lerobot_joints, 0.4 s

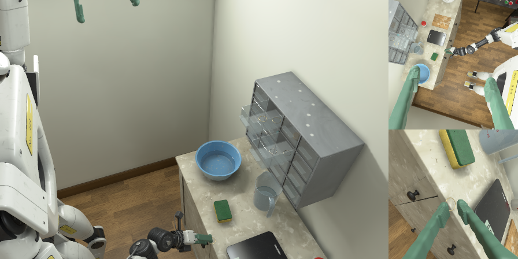R joints 18 30 -52 90 17 -42 -27, 540 -243 33, 75 3 -66, 63 -32 71, 16. L joints 170 5 -142 59 79 89 29, 360 14 928, 14 -41 -90, -99 -14 -9, 124. Torso joints 595. Camera 306 -729 1248, 24 65 -72, 94 -35 0
{"right_j1.pos": 18.1, "right_j2.pos": 29.8, "right_j3.pos": -52.0, "right_j4.pos": 89.6, "right_j5.pos": 17.3, "right_j6.pos": -42.0, "right_j7.pos": -26.8, "right_grip.pos": 13, "left_j1.pos": 169.8, "left_j2.pos": 5.2, "left_j3.pos": -141.6, "left_j4.pos": 58.9, "left_j5.pos": 78.6, "left_j6.pos": 88.9, "left_j7.pos": 29.1, "left_grip.pos": 100, "t1.pos": 595.1}

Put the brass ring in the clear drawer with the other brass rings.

{"right_j1.pos": 18.6, "right_j2.pos": 29.1, "right_j3.pos": -62.7, "right_j4.pos": 84.1, "right_j5.pos": 34.7, "right_j6.pos": -32.9, "right_j7.pos": -43.5, "right_grip.pos": 13, "left_j1.pos": 169.7, "left_j2.pos": 5.2, "left_j3.pos": -141.6, "left_j4.pos": 58.9, "left_j5.pos": 78.5, "left_j6.pos": 89.0, "left_j7.pos": 29.1, "left_grip.pos": 100, "t1.pos": 595.1}
